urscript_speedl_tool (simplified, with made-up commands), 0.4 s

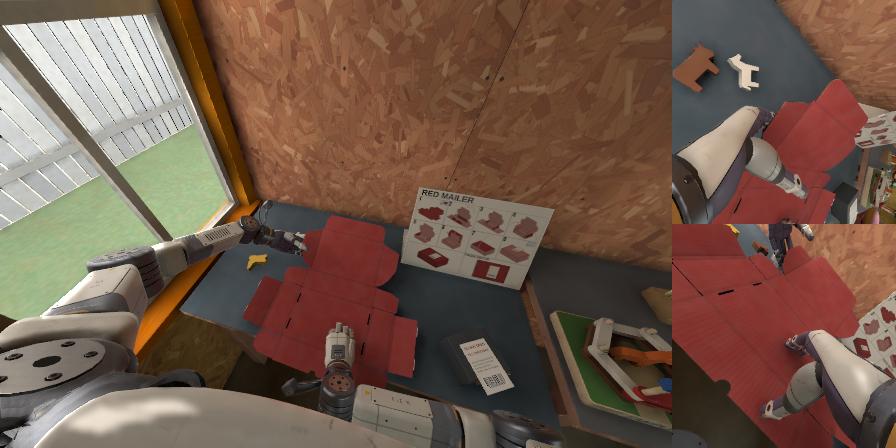R -2 731 187, 5 99 13, 2 -14 99, 96, tips 17 -9 123, 21 106 124, 4 109 124, -13 107 121, -28 104 102. L -96 637 500, 92 19 -35, -10 -75 -66, 96, tips 15 12 123, 21 -105 124, 4 -107 126, -12 -107 122, -28 -104 102. Camera 749, 0 72 70, 100 0 0

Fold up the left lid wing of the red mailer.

right: speedl(in_tool([-0.002, 0.005, 0.012, 0.32, 0.08, 0.00]), a=5)
right: rq_move(0)
right: set_thumb([-0.003, 0.001, 0.000])
right: set_index([0.000, 0.000, 0.000])
right: set_middle([0.002, -0.007, 0.001])
right: set_ring([0.000, 0.000, 0.000])
right: set_little([0.000, 0.000, 0.000])
left: speedl(in_tool([-0.007, 0.108, -0.011, 0.08, -0.08, 0.39]), a=5)
left: rq_move(0)
left: set_thumb([0.000, 0.000, 0.000])
left: set_index([0.000, 0.000, 0.000])
left: set_middle([0.000, 0.000, 0.000])
left: set_ring([0.000, 0.000, 0.000])
left: set_little([0.000, 0.000, 0.000])
